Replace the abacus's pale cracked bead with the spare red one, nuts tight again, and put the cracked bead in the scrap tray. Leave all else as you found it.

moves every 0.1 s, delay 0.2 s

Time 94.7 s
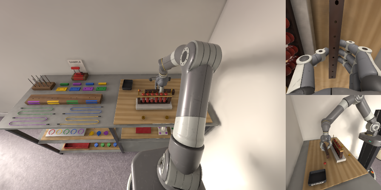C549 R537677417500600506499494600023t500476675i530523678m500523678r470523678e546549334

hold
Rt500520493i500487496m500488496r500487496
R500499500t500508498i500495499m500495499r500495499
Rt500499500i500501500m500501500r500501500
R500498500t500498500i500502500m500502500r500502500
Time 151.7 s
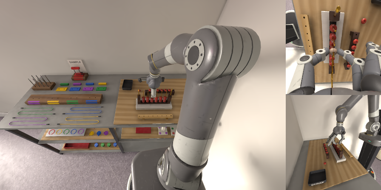C549 R517648388500600506498494600021t500476675i530604672m500521678r470605672e537528301

R495474505r500495502
R487480515500503500500i500495502r500495502
R477490526500505501500i500495502r500495502
R469500534500507501500
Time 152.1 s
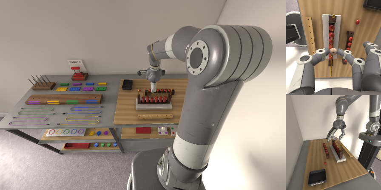C549 R513636392500600506502494600021t500476675i530598675m500521678r470597675e535527299

R466509537500508501500e496519541
R465515537500507501500
R467519535501507502500
R467523534502507502500
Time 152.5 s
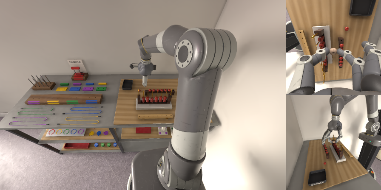C549 R500639406499600505511495599021t500476675i530595676m500521678r470595676e533535316

R467524534502507501500
R467525535502507501500
R467525535502507502500
R468524535502507502500
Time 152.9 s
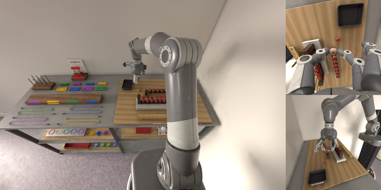C549 R485649422498600506523494597021t500476675i530595676m500521678r470595676e525548332

R468524535502507502500
R468525535502508502500
R471525531502507501500
R477524525502505501500
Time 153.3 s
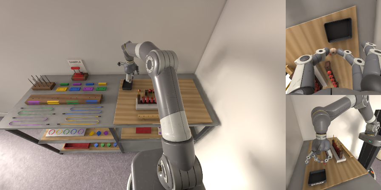C549 R471660437497600508534494594021t500476675i530595676m500521678r470595676e514566346

R485523517502503501500
R493520509
R498514504
hold
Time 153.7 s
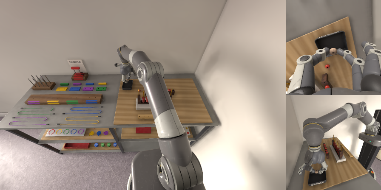C549 R463671445497600509539493592021t500476675i530595676m500521678r470595676e507580352

R500501500
hold
hold
hold
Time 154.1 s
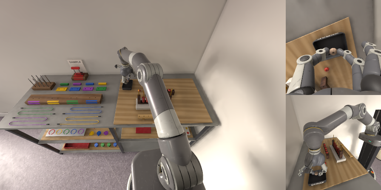C549 R463672445496599510539493592021t500476675i530595676m500521678r470595676e507580352

R499504498500501500500
R498510496500502500500
R498514497
R500516499
R501516500
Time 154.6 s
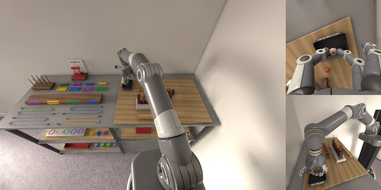C549 R463676444496599510540493591021t500476675i530595676m500521678r470595676e507581352

R500513500
R500507500
hold
hold
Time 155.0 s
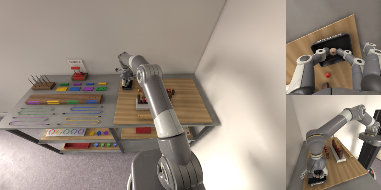C549 R463681444497599510540493591021t500476675i530595676m500521678r470595676e507583353

Rt500503499m500494498
Rt500499500m500499500
Rt500498500m500502500
R500498500t500497500m500503500
R500493500t500497500m500503500
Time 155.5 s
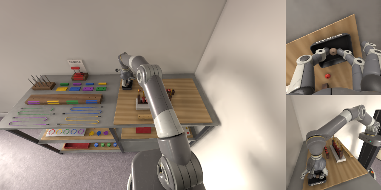C549 R463681444496599510540493591023t500475675i530595676m500522678r470595676e507583353

R500487500
R500482499i500512494m500502500r500512494
R500480500i500517491r500520489
R500481500t500499500i500517490r500520488
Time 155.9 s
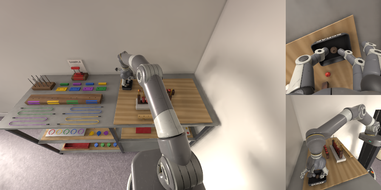C549 R463677444496599510540493591029t500472676i530595676m500525678r470595676e507580352

R500485500i500516489m500501500r500516489
R500492500i500514490r500511491
R500497500r500508493
Ri500506495r500505496
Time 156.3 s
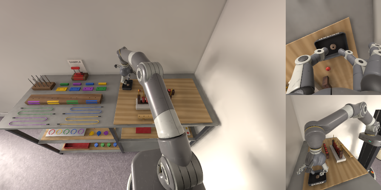C549 R463670444496599510540492591031t500472676i530615664m500526678r470618663e507578351

Ri500502498
Rr500501499
Rt500491504i500504497m500509503
Rt500470507m500530506
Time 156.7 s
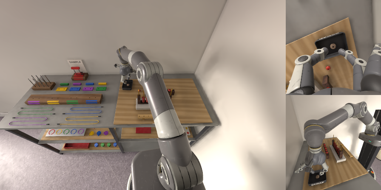C549 R463670444496599510540493591031t500471676i530622660m500526678r470625657e507578351

Rt500449504i500503497m500546503r500504496
Rt500445497i500501499m500550498r500505496
Rm500538494
Rm500522495
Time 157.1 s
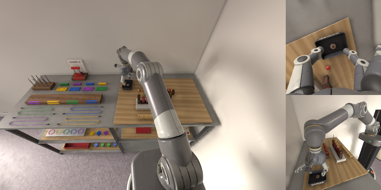C549 R463670444496599510540493591098t500439683i530625657m500560684r470621660e507578351

Rt500490496r500501499
Rt500495498
R501500499t500501499m500496500
R506500497499498500500t500510500m500488500
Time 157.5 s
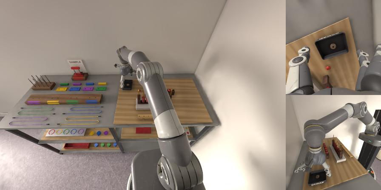C549 R463670444496599510540493591152t500410677i530625657m500590678r470625657e507578351

R512500494499496500500t500511500
R521501489498493499500t500511499m500490499e519486498
R529502484497490499500t500508499m500490499e524482496
R535501481497489499500t500507500m500489500e524478493
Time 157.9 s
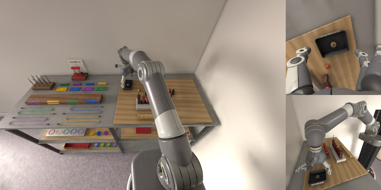C549 R468670441497600508534494594134t500420676i530625657m500577678r470625657e512574350

R537501479496488498500t500506500m500488500e524479492
R537503479496487498500t500507500m500488500
R534506481496488498500t500507499m500488500
R524510486497492498500t500508499m500488500
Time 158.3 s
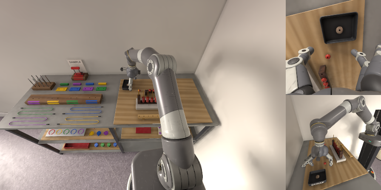C549 R484671432498600503516498599112t500427676i530625657m500563678r470625657e523565347

R514514492499495498500t500508499m500488500
R507516496499498499500t500509500m500488497
R503514498t500509500m500488491
R501508500t500510500m500487485
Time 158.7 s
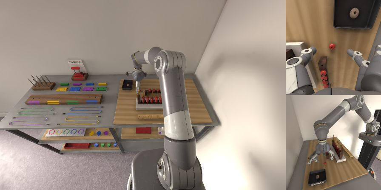C549 R491676428500600500507500600092t500435676i530625657m500551678r470625657e526564347

Rt500510500m500488485
Rt500510500m500489490
Rt500512494m500497496
R500500500t500512489m500497499
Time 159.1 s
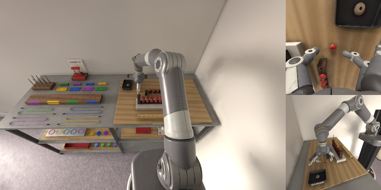C549 R492679428500600500507500600062t500447676i530625657m500533661r470625657e526565347

Rt500512485m500498500
Rt500513487
Rm500499500
Rt500499503i500498502m500496499r500498502
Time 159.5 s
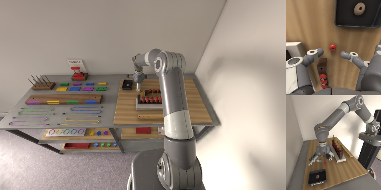C549 R492679428500600500507500600043t500463662i530625657m500530660r470625657e526565347

Rt500494504i500499500m500499500r500500499
Rt500499499i500500499
Rt500503496i500501499m500501500r500500499
Rt500505496
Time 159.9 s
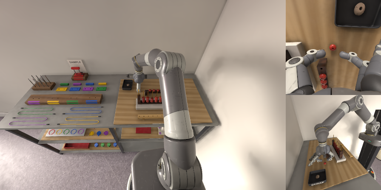C549 R492679428500600500507500600041t500463662i530623658m500528660r470623658e526565347

Rm500501500
hold
Rt500502500r500505496
R500501500
